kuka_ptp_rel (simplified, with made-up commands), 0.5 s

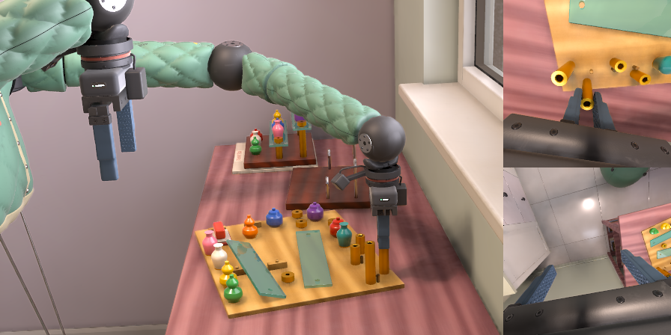R joints 145 87 -121 123 -74 108 -142, 524 -526 1179, 0 0 -100, 0 100 0, 110. L joints 85 11 -97 67 89 -80 53, 918 -82 842, 0 0 -100, 6 100 0, 19. Torso joints 638. Base. Camera 755 -1461 1463, -6 95 -31, 100 4 -7

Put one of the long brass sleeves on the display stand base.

R: PTP_REL {A1 0.14, A2 -0.12, A3 0.12, A4 -0.14, A5 0.21, A6 0.18, A7 0.01}
L: PTP_REL {A1 2.91, A2 0.48, A3 0.41, A4 1.25, A5 2.14, A6 -1.96, A7 0.42}
L: GRIP(13.7)
SET_torso({t1 -2.8})
